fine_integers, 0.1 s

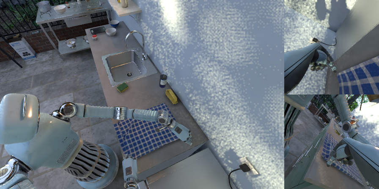R 493 92 966, 8 14 -99, -60 79 6, 9, tips 17 65 127, 16 112 128, 7 70 82, -9 63 71, -21 61 62. L 783 378 966, 24 33 -91, -91 42 -9, 10, tips 17 -65 127, 16 -112 128, 7 -70 81, -9 -63 72, -21 -61 63. Camera 647 8 1885, -25 54 -80, 92 38 -3
49343,9225,96613,-9576,28579,1544,917,1707,6525,12662,1637,11209,12757,671,6975,8158,-935,6294,7141,-2088,6061,6247,78335,37782,96597,-15031,22959,2027,986,1707,-6479,12686,1601,-11240,12761,666,-6989,8122,-921,-6289,7201,-2050,-6078,6264

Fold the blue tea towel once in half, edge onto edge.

49238,9151,97788,-9041,28738,1383,759,1655,6619,12670,1628,11235,12758,688,6877,8125,-951,6311,7117,-2012,6017,6228,78203,37899,97784,-15461,22859,1801,816,1648,-6583,12664,1587,-11278,12763,683,-6912,8117,-937,-6326,7146,-2010,-6104,6238
